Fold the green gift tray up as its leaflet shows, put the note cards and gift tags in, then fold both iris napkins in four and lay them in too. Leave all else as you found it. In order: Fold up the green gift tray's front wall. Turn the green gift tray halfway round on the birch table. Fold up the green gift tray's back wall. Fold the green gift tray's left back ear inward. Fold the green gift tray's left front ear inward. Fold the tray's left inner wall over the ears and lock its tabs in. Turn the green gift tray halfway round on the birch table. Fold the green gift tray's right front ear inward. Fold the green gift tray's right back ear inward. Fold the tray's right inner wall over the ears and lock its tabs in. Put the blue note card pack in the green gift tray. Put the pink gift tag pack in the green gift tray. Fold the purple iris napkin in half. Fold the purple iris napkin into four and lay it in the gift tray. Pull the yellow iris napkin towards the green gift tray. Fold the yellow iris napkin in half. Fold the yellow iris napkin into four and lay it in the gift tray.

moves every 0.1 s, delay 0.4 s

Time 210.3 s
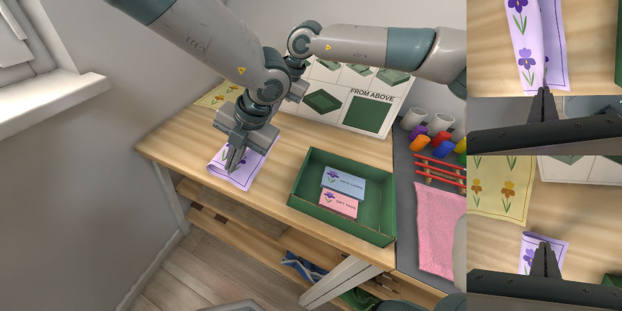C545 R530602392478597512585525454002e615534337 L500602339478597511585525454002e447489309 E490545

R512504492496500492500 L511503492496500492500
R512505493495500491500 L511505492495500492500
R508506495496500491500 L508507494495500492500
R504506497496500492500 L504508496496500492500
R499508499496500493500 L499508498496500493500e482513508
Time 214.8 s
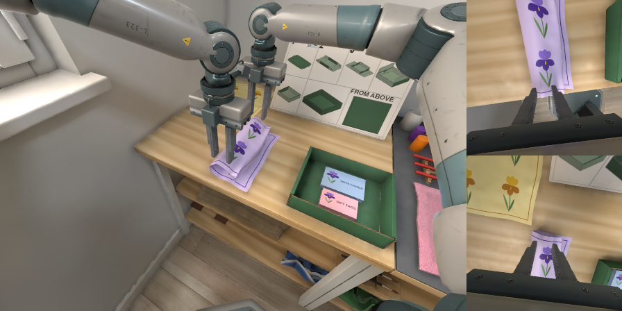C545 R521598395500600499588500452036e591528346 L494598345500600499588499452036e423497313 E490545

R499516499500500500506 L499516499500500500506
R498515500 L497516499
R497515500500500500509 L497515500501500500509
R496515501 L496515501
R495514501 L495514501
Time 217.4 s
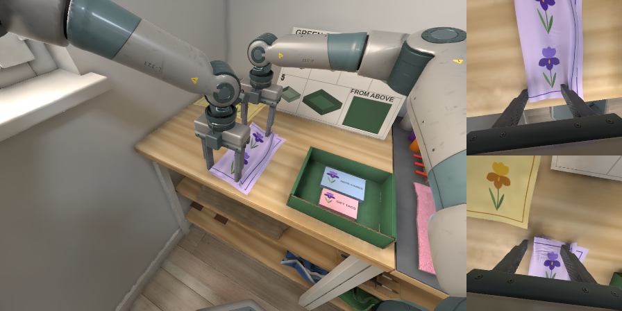C545 R522613394500600500588500452081e592536347 L495613344500600500588500452081e427503318 E490545

R503499497500500500506 L503500497500500500506
R503499497 L503500497
R503499497500500500507 L503500497500500500507
hold
hold
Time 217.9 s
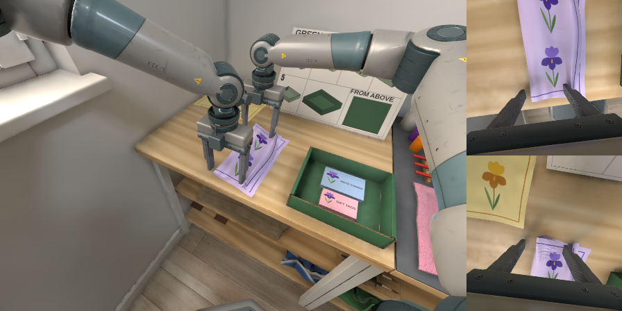C545 R524613393500600500588499452098e594535347 L497613344500600499588500452099e428503318 E490545

hold
R500494499 L500494499
R500488499 L500487499
R500481499 L500481499
R500479498501500500479 L500480498501500500480
R505483495 L504484494
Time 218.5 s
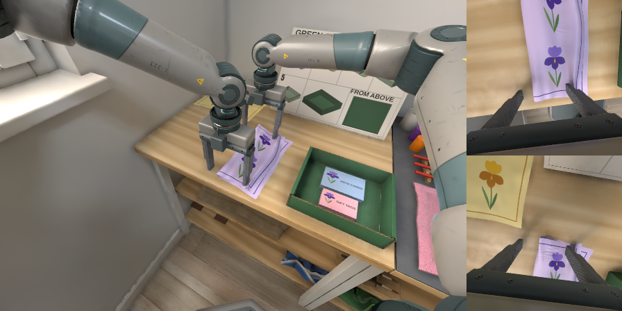C545 R525613393500600499588499452105e595535346 L498613343500600499588500452105e429503318 E490545

R512489492500500500460 L509489489500500500460
R520493489500500500469 L516493484500500500469e514493497
R524495487500500500469 L520495481500500500473e518493497
R525496485 L522497480e520494498
R524499485500500500484 L521499481500500500484
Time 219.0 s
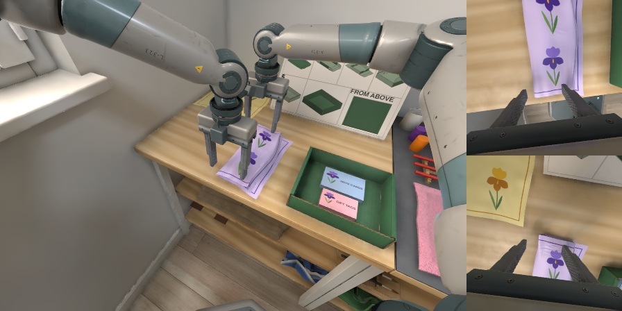C545 R526606392500600500588500452071e598532345 L499606342500600500588500452072e429499316 E490545

R521503487 L519504484
R518508489 L518508488
R512513492 L512512492
R506515495 L506514496
R501514498 L500514498
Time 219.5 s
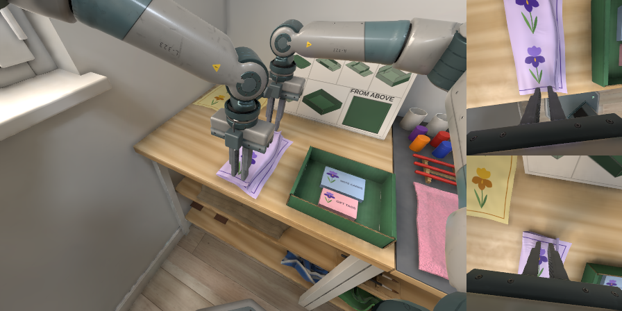C545 R537605386500600500588500452014e609532340 L508605334499600500588500452014e437496315 E490545

R499511499 L499512499
R499507499 L499508499
R499504499 L499504499
L499502499
L499500499
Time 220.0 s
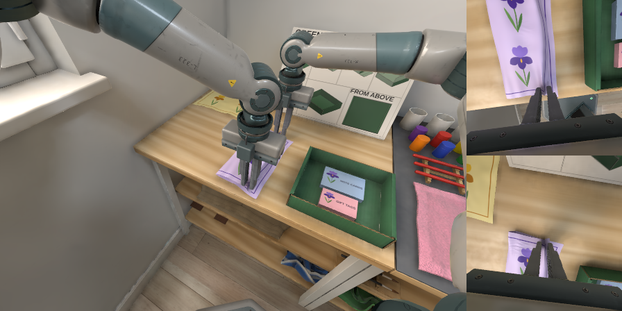C545 R541610384500600500588500452014e612535338 L512610332499600500588500452014e441499316 E490545

hold
hold
hold
hold
L499499500
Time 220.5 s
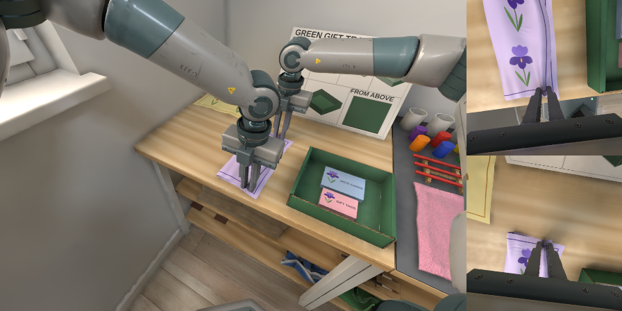C545 R541613384500600500588500452014e612536339 L512613332500600500588500452014e442500317 E490545

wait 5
R499500499 L500501499
hold
R500501499 L499502499
L499502499
hold
L500502499
R501501498 L501502498
R502501498500500500505 L502501498500500500505
R503501497 L503501497
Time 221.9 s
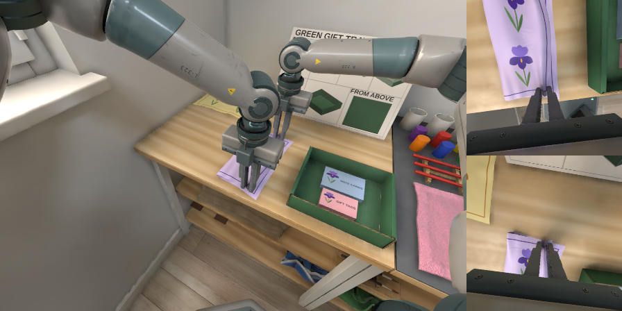C545 R541613384500600500588500452014e612536339 L512613332500600500588500452014e442500318 E490545

R503501497499500500509 L503501497500500500506
R503501497 L503501497
R503501497500500500505 L503501497500500500505
R503501497 L503501497
R503501497500500500506 L503501497500500500506
R503501497 L503501497
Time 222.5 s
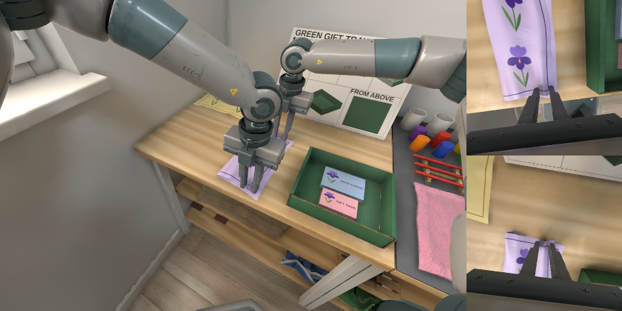C545 R542613384500600500588500452024e613536339 L513613332500600500588500452024e443500318 E490545

R503501497500500499505 L502501497500500500505
hold
hold
hold
R500497499 L500498498
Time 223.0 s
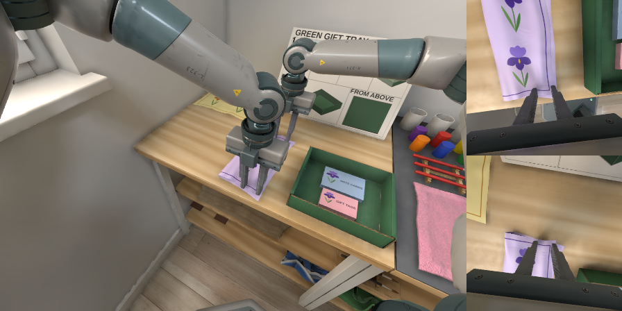C545 R543613383500600500588500452038e615536338 L515613331500600500588500452038e444500318 E490545

R500492499 L500493498
R500483499 L500484499
R499476499500499500500 L499477499
R497473499500493500500 L499475499
R495475499499486500500 L499477499
R494479499499481500500 L500479499e495492495
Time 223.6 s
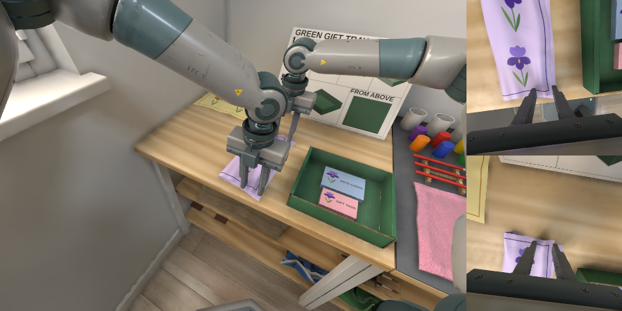C545 R544612383500600500588500452038e615536337 L515612331500600500588500452039e444500317 E490545

R494483500500480500500 L499481499e496492495
R494489500500480500500 L499484499501500499500e496493495
R494493500500480500500 L499486499502500498504e494493495
R494496500500479500500 L497488500504500497500
R495497500500479500500 L496488500505500497508
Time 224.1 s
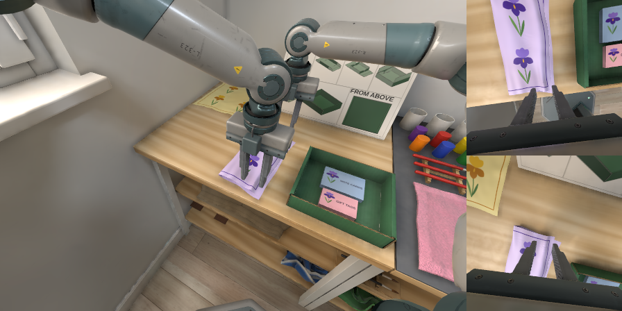C545 R542601383500600499595500468038e613532337 L515602331500600500588500452039e441495314 E490545

R496498500500479500500 L493489501506500497500
R496498500500480500497 L491490501506500497511
R496498500500480501500e496499502 L488490501506500496500
R496498501500480501500e496499502 L486491501506500496513
R496498501500479500500e495501503 L484492500506500496500
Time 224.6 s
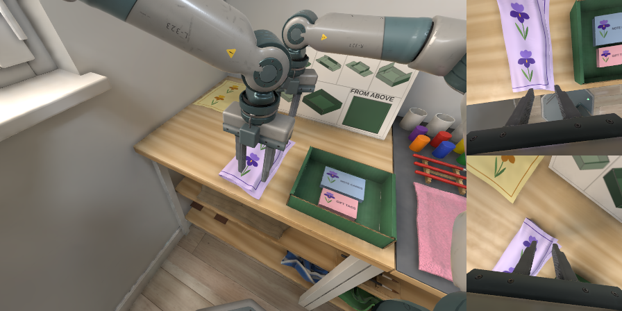C545 R540599384500600499600500500038e611532338 L514596331503600505588500452051e437490310 E490545

R496498500501479500500 L482493500506500497515
R496498500501480500500 L481495500506500497500
R496498500500480500500 L481496500506500497500
R496499500500480500500 L486497500
R496500500500479500497 L493498499502500499500
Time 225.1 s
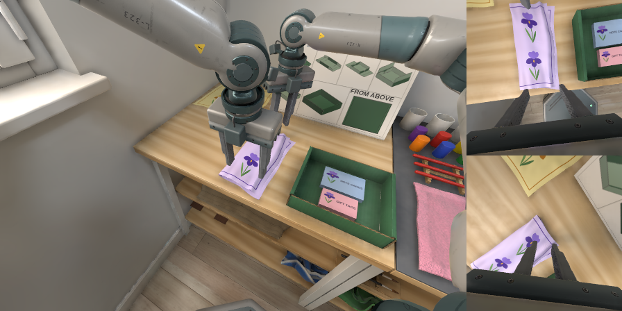C545 R539599384500600499596501529035e610532339 L509593332508599513588499452075e430486306 E490545

R496500500500479500500 L498499499
R496500500500479500500
R496502499500480500500
R496505499501480500500
R496507499501481500500e497529507
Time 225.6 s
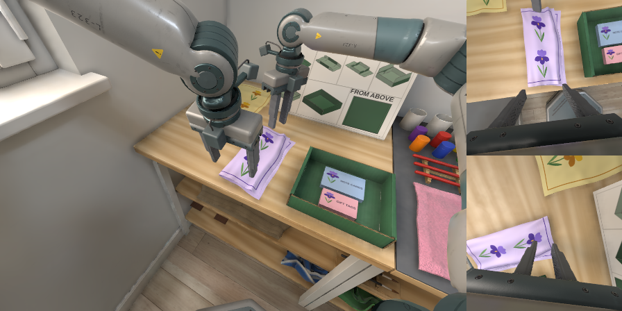C545 R537599385500600499581501558035e609533340 L503591332512597521588499452090e423483302 E490545

R497506499500486500500e495550510
Re496548508
R500501500500498500500
R500499499
hold
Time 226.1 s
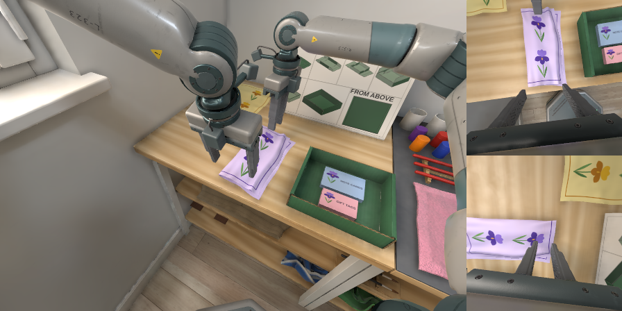C545 R535601385500600500556500583032e608543342 L502591332512597521588500452090e423483302 E490545

hold
R499508499500502500500
R498516500501504500500
R498521499
R499520499
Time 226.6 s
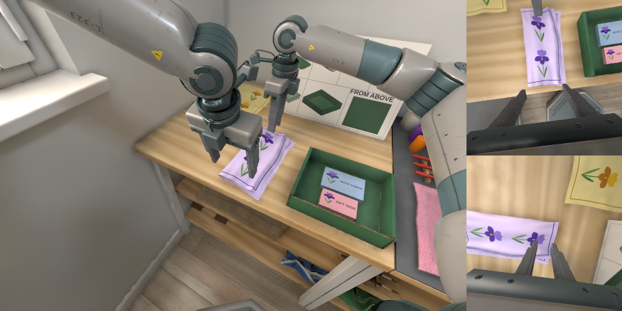C545 R535602385500600499553501585032e608549343 L502591332512597521588500452090e423483302 E490545

R499516499
R499511499
R499507499
R499504499
R500502499
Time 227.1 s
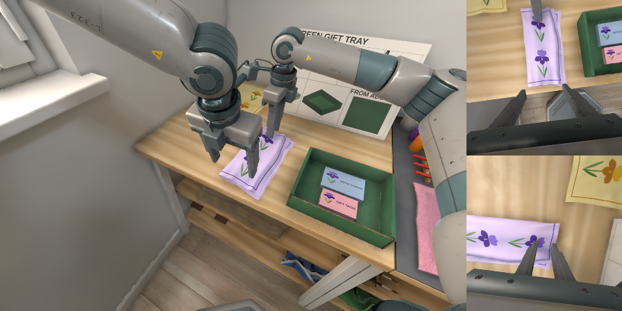C545 R535609385500600500556500583032e608554343 L502591332512597521588500452090e423483302 E490545

hold
hold
hold
hold
R499500499
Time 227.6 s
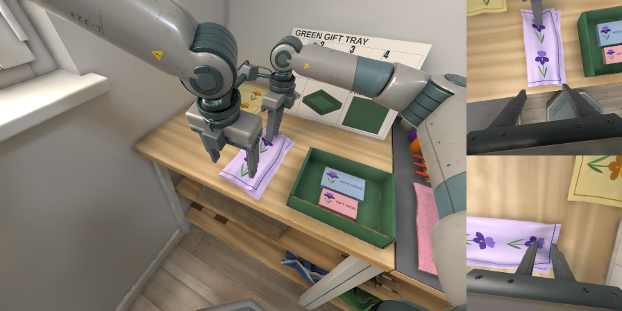C545 R535613385500600500556500583032e608555343 L502591332512597521588500452090e423483302 E490545

R499501499
R499503499
R499503499
R499503499
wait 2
R499503499500500500495
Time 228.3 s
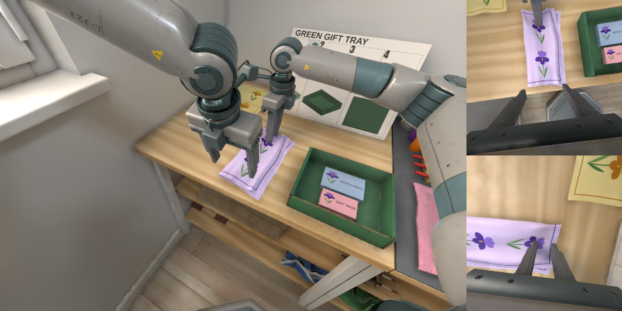C545 R535613385500600500556500583032e608555343 L502591332512597521588500452090e423483302 E490545

R499503498
R498503497499500500490
hold
R498502496499500500496
R498502495
R497503495500500500495
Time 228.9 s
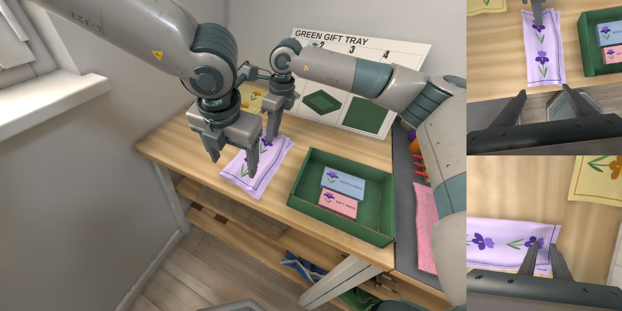C545 R535613385500600501556499583028e608555343 L502592332512597521588500452090e423483302 E490545

hold
R498502496499500500496
R498502496
R498503496500500500494
R497503495500500500494
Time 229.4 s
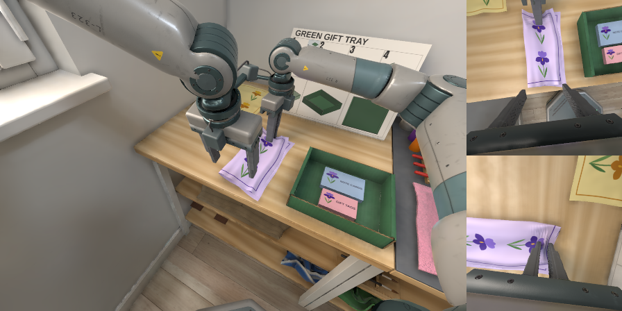C545 R534613384500600501556499583016e608555343 L502592332512597521588500452090e423483302 E490545

R497502494500500500495
R497502495
hold
hold
R499503498
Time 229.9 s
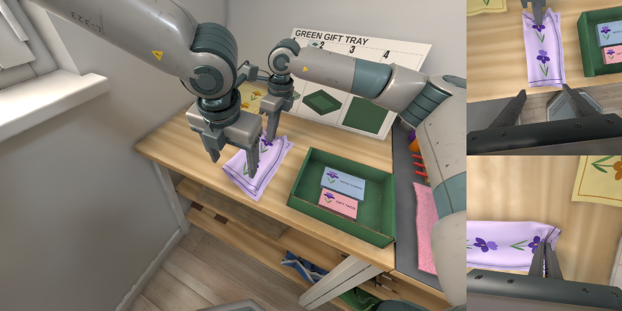C545 R534613383500600501556499583005e608555343 L502591332512597521588500452090e423483302 E490545

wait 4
R499499498
R499496498
R499493498
R500491499499499500531
R501490502498499501500
R503491505497499502500
R502495505497500502500
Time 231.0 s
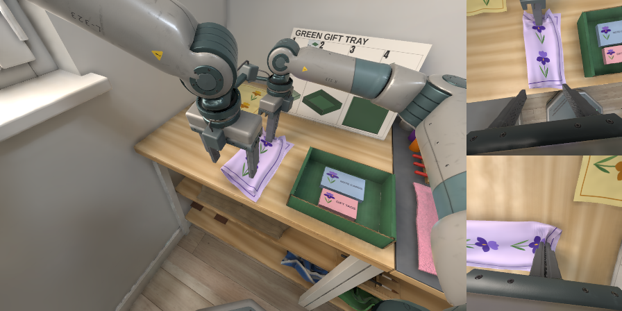C545 R533613382500600500556500583002e608555343 L502592332512597521588500452090e423483302 E490545

R501501502
R500505500
R500507499
R500506499
R499504499
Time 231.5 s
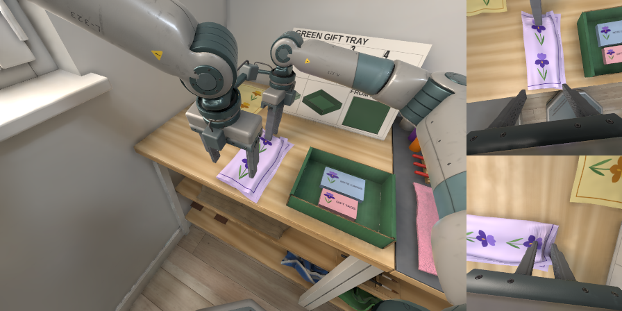C545 R534610384498600497556504583033e608554343 L502591332512597521588500452090e423483302 E490545

hold
hold
hold
hold
R500501499
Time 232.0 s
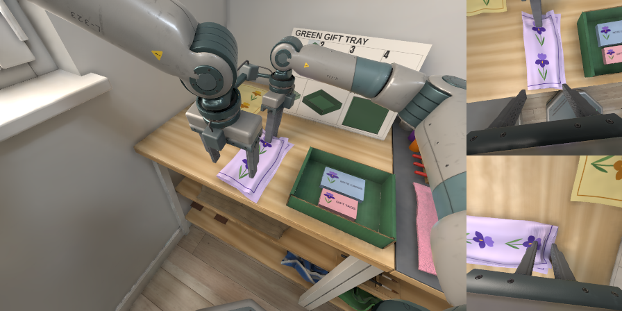C545 R534613384498600496556504583033e608556343 L502591332512597521588500452090e423483302 E490545

R500503499501500499500
R500505499
R499505498
hold
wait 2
R499504498499500500495
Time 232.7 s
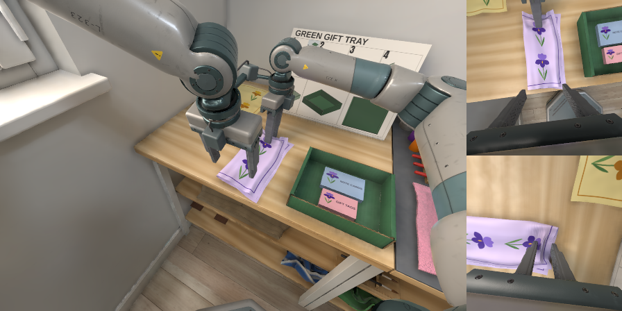C545 R534613384499600498555503583033e608556343 L502591332512597521588500452090e423483302 E490545

hold
R499503497499500501494
R498503496
R498503495499500500495
R497503495
R497503496499500500495
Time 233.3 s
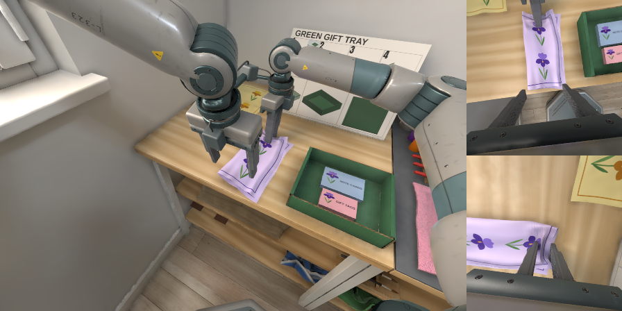C545 R534613384499600498556502583025e608556343 L503592332512597521588500452090e423483302 E490545

R497503496
R498503496499500500496
R498503495
R498504495499500500495
R497504495
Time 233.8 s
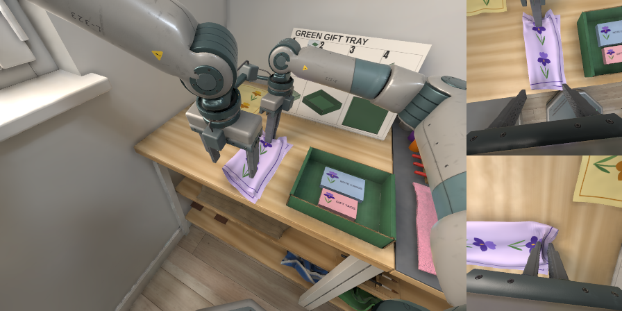C545 R533613383499600498556502583017e608556343 L502591332512597521588500452090e423483302 E490545

R498503495499500500494
R497503495499500500494
R498504496499500500494
R498504496
hold
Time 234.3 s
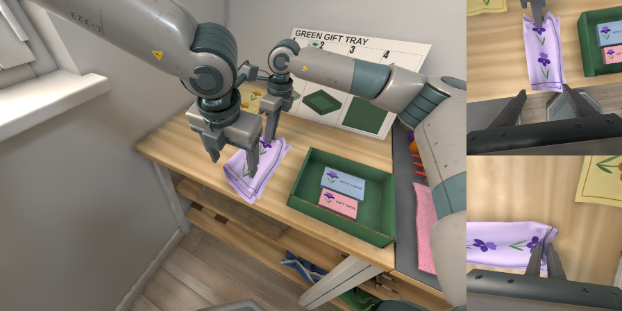C545 R533613382499600498556503583012e608556344 L502591332512597521588500452090e423483302 E490545

hold
R499503498
hold
hold
hold
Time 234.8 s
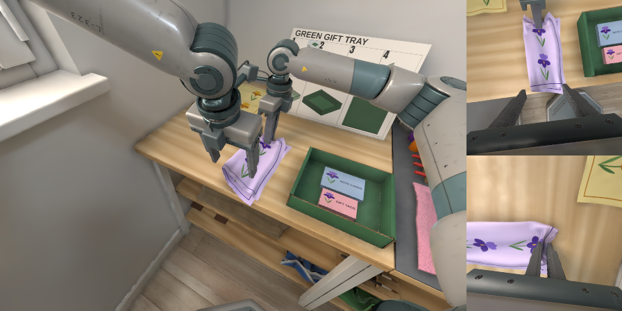C545 R532613381499600498556503583011e607556344 L502591332512597521588500452090e423483302 E490545

hold
R500503498500500500510
R500503499
R501503500
R502502502499500500494
R502502502499500500497
R502503502500500500505
R502503502500500500507
R502502502
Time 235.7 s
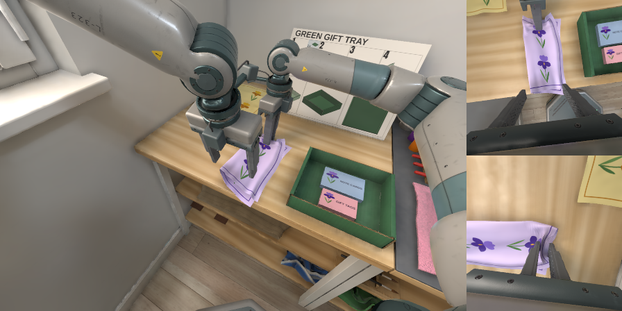C545 R532613382498600498555503583015e608556344 L503591332512597521588500452090e423483302 E490545

R502502502500501499505
R502503502
R502503502500500500505
R502502502
R503502502499500500505
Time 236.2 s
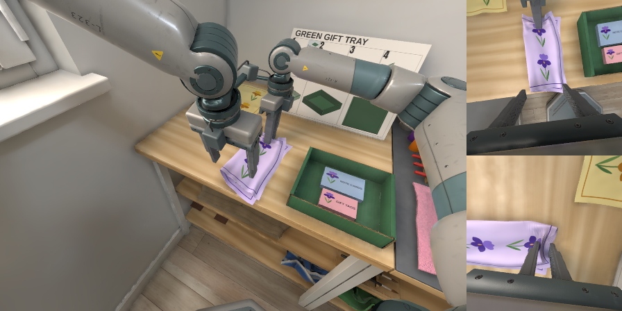C545 R533613383498600498555503583029e608556343 L503591332512597521588500452090e423483302 E490545

hold
R502503501500500500505
R501503500500500500500
R501503500
hold
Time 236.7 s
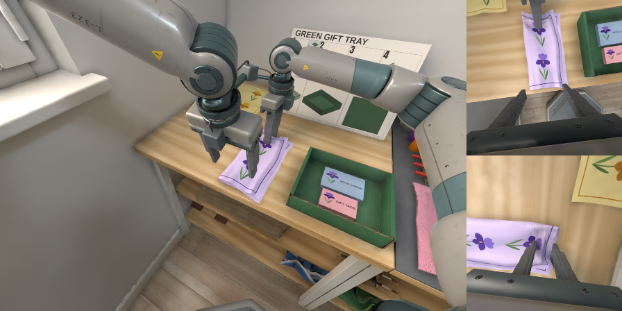C545 R534613384498600498556503583038e608556343 L503591332512597521588500452090e423483302 E490545

hold
R500490499 L496497492
R500480499499500499503 L493495484e493493490
R498479498 L490492478e491490487
R496486495500499500507 L489491476e491490487
R493494492501498500500 L489492476e490491488
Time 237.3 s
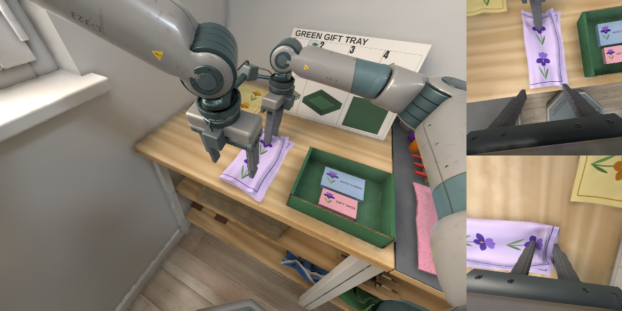C545 R534613384498600498555503583043e608556343 L502591332512597521588500452090e423483302 E490545

R489498488501498499512 L490493477
R484499483501497499500 L490493477
R480499478501497499516 L489493477
R476499473 L489493477
R472499469500498500519 L489493477
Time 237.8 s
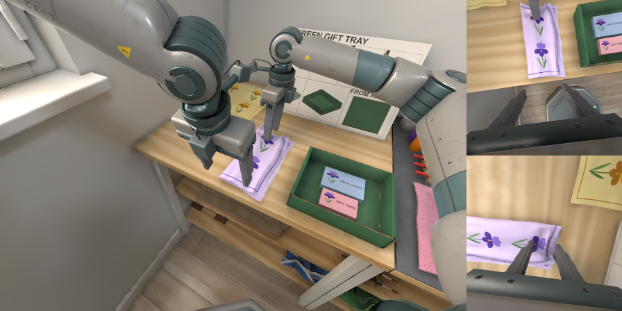C545 R533607383499600498554503584064e607553344 L498588323512597521588500452090e420478296 E490545

R469499466500498500500 L490492477e490492486
R468499465500497499500 L490493478e491492487
R477499474 L493495485
hold
hold
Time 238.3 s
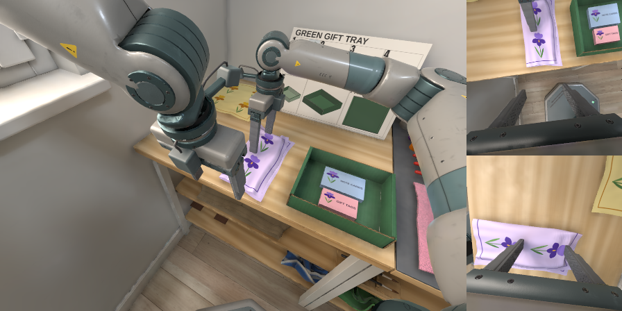C545 R522607370500600499551501586100e601553346 L494585312512597521588500452090e414473289 E490545

L501500499
R500499499
hold
hold
R500502499 L499499499
